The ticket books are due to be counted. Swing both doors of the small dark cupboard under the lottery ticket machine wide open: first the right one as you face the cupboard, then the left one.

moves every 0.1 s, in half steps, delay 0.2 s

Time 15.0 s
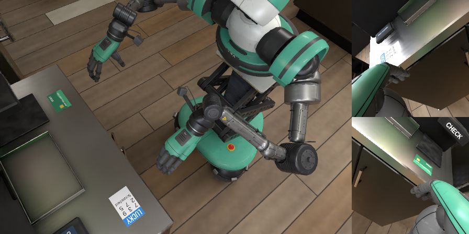C559 R447695413501600500421501438096t515488623i521606624m504606625r487607622l472604602e477682505 L509695332500600501579500562096t515512623i521394624m504394625r488393622l472396602e601686326

hold
R499502498498502499500t500506501i500494501m500494500r500494500l500496502
R501506496496502499500t500511501i500489501m500488500r500488500l500491504
R502512491489506497500t500511501i500488501m500488500r500488500
R502520487482510495500t500512500i500488500m500488500r500488500
R504532480473514493500t500512500i500489500m500488500r500488500l501495503
R505542474466518491500t500512500i500489500m500488500r500488500l501490503
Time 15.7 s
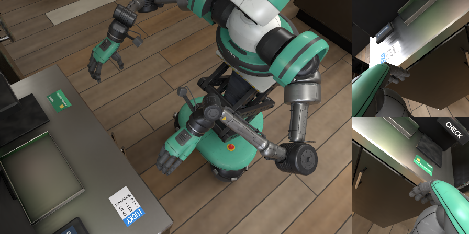C559 R447696412501600497420499440082t515498624i521595626m504596625r488596622l472596606e477683506 L509695332500600501579500562096t515512623i521394624m504394625r488393622l472396602e601686326

R507550469461522489500t500512500i500489500m500488500r500488500l501485502
R507554467457524488500t500511500i500489500m500488500r500488500l500485501
R509558466455524488500t500510500i500489500m500489500r500490500l500488500
R507558467455524488500t500508500i500494500m500495500r500495500l500495500
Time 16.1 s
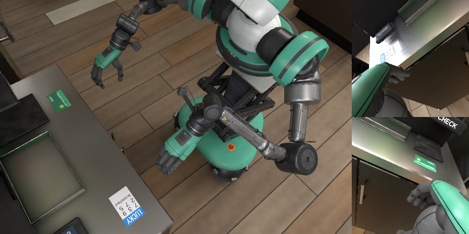C559 R448704406506597475413492451053t515513624i521580626m504581625r488581622l473585609e482688510 L509695332500600501579500562096t515512623i521394624m504394625r488393622l472396602e601686326

R506558465456524486500t500502500i500497500m500497500r500497500l500496500
R506560465456524486500t500499500i500499500
R508560464455526488500t500505499i500496499m500497499
R508558464455526488500t500502500i500499500m500499500
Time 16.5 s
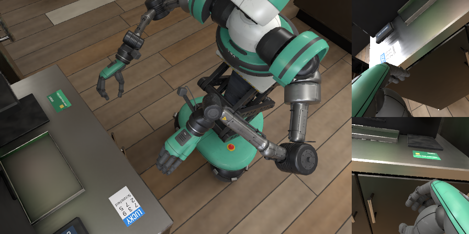C559 R450715398507584446406488469033t515523625i521570626m504571625r488571622l473574609e490698513 L509695332500600501579500562096t515512623i521394624m504394625r488393622l472396602e601686326

R507556460455526488500
R505556459457524488500i500502500
R505552459459524489500
R503544460464522490500e591556433
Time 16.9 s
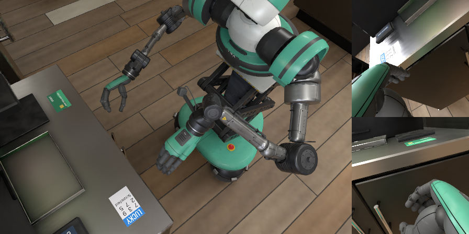C559 R451726390502563422401490490030t515524624i521569626m504569625r488570622l473572609e505714508 L509695332500600501579500562096t515512623i521394624m504394625r488393622l472396602e601686326

R502534464469518493500e579542435
R499524469475514493500e564530441
R499518477482512495500e548520452
R500508485489508497500e532512468
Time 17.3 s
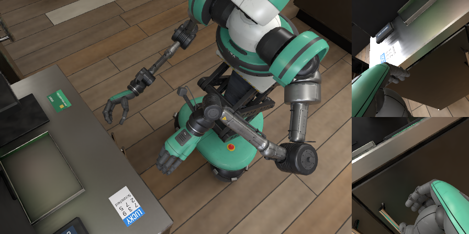C559 R451734381493541409400496506031t515524624i521570625m504569625r488570622l473572609e523725496 L509695332500600501579500562096t515512623i521394624m504394625r488393622l472396602e601686326

R500502492494504500500e518506482
R501500498
hold
R500500500
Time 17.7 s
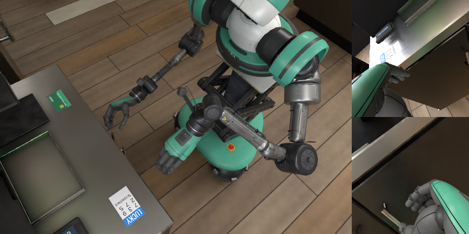C559 R452737378489533406401500512031t515524624i521570625m504569625r488570622l473572609e530728489 L509695332500600501579500562096t515512623i521394624m504394625r488393622l472396602e601686326

hold
R499500496
R500506485e493500490
R500512471e484498482
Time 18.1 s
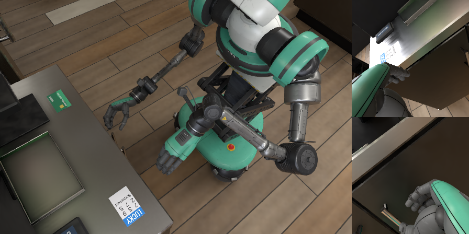C559 R451737377489533406401500512031t515524624i521570625m504569625r488570622l473572609e530728488 L509695332500600501579500562096t515512623i521394624m504394625r488393622l472396602e601686326

R498518457e477498471
R495520449499502498500t500504500i500497500m500496500r500496500l500497500e473498464
R496518453t500505500i500496500m500495500r500495500l500495500e473498466
R497512463t500505500i500496500m500495500r500495500l500495500e476496474
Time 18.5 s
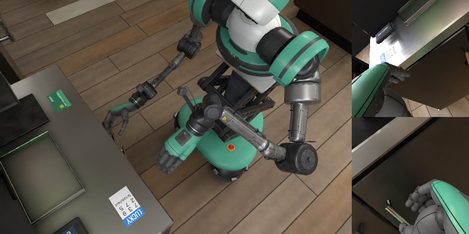C559 R451740371489532406401500512031t515524624i521570625m504569625r488570622l473572609e528728485 L509695332500600501579500562096t515512623i521394624m504394625r488393622l472396602e601686326

R497508476t500505500i500496500m500495500r500495500l500495500e481496485
R498504486t500504500i500496500m500495500r500495500l500495500
Rt500504500i500497501m500495500r500495500l500495500
Rt500505500i500497501m500495500r500494500l500495500
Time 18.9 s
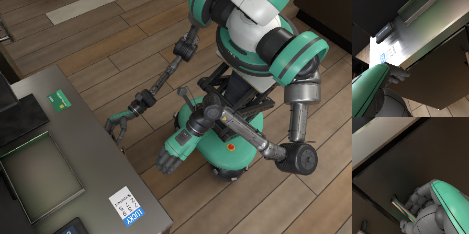C559 R450742364488532406401500513017t515530625i521563625m504562625r488563622l472566609e523727479 L509695332500600501579500562096t515512623i521394624m504394625r488393622l472396602e601686326

Rt500505500i500496500m500495500r500494500l500495500
Rt500505500i500494500m500495500r500494500l500495500
Rt500505500i500494500m500495500r500494500l500495500
Rt500500499i500494500m500495500r500499499l500495500
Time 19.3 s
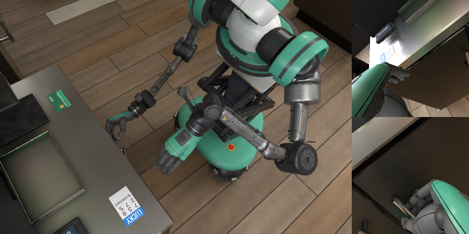C559 R450742364488532406401500512007t515535625i521558626m504556626r488556622l472559609e523727479 L509695332500600501579500562096t515512623i521394624m504394625r488393622l472396602e601686326

Rt500509497i500495498m500498499r500497499l500494500
Rt502525490i499489495m500496497r501495498
Rt505536481i499484491m501493495r501494498
R502500506t505537479i499485491m501492495r501493497
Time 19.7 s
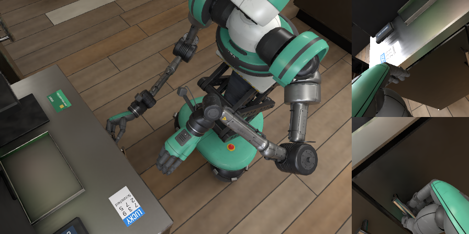C559 R450742363488532406401500512000t515538624i521550624m504551625r487555622l472552609e523727479 L509695332500600501579500562096t515512623i521394624m504394625r488393622l472396602e601686326

R506500513500500500500i500485492r501492496 L501498502
R516500526500498500500
R530500543499496498500 L501498502
R543500562499494498500
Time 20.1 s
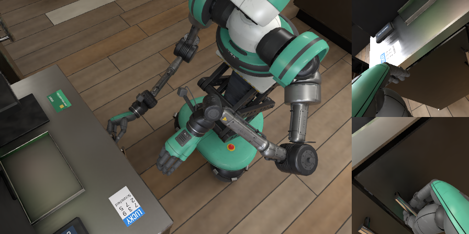C559 R452742363489532406401500512000t514542623i520550623m505550624r487556623l472551609e524728479 L510695332500600501579500562096t515512623i521394624m504394625r488393622l472396602e601686326

R553500580498494499500r501492497e531492591 Lm500501500r500501500
R557500594498492499500e538484606 L499500502501498502500t500494501i500506501m500506500r500506500l500504502
R554502605498492499500t506534481e542474613 L495506504502496506500t500489501i500511501m500512500r500512500l500509504
R548502613496490501500e542464615 L489514505505492511500t500489501i500512501m500512500r500512500
